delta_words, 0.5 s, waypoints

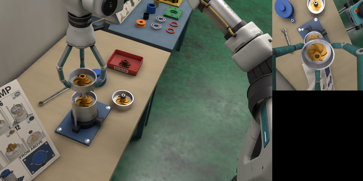R -103 557 578, 0 100 -1, 16 -1 -99, 82, tips 0 -47 199, 41 24 199, -41 24 199. Base. Camera 1573, 9 71 70, 99 -12 0

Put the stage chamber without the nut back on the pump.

R left 1 down 4 away 19 tipaway 0 close 15t500519497i476485495m524486495 B500500500
